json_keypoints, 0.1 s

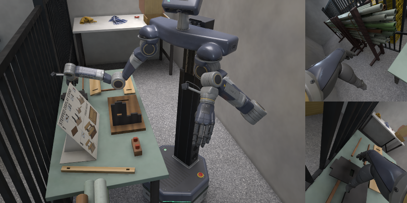R 427 -628 66, 3 -6 -100, -47 -88 3, 96, tips 15 -11 123, 21 104 125, 4 104 126, -13 105 122, -28 104 103. L 359 379 251, 13 -3 -99, -82 -56 -9, 96, tips 15 12 123, 21 -106 124, 4 -106 125, -13 -107 122, -28 -104 102. Base. Camera 1022 806 916, -58 -60 -55, -72 69 0
{"right": {"points": [423.1, -621.0, 185.7, 454.3, -576.4, 64.1, 400.0, -678.8, 67.9], "thumb": [15.5, -10.8, 123.2], "index": [21.0, 103.9, 124.8], "middle": [3.8, 104.4, 125.5], "ring": [-12.6, 104.9, 121.8], "little": [-28.0, 103.5, 102.6]}, "left": {"points": [344.0, 382.5, 370.0, 311.9, 346.6, 245.8, 407.1, 411.9, 256.3], "thumb": [15.0, 12.0, 123.1], "index": [21.1, -105.6, 124.2], "middle": [4.0, -106.2, 125.3], "ring": [-12.6, -106.9, 121.5], "little": [-28.2, -104.4, 102.2]}, "base": [0.0, 0.0, 0.000]}

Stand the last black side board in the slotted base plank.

{"right": {"points": [423.6, -620.8, 184.2, 454.8, -576.3, 62.5, 400.6, -678.7, 66.3], "thumb": [15.4, -10.9, 124.0], "index": [20.9, 104.0, 125.1], "middle": [3.8, 104.8, 125.6], "little": [-27.9, 103.8, 103.1]}, "left": {"points": [344.0, 382.5, 370.0, 311.9, 346.5, 245.8, 407.1, 411.9, 256.4]}, "base": [-0.1, 0.1, 0.000]}
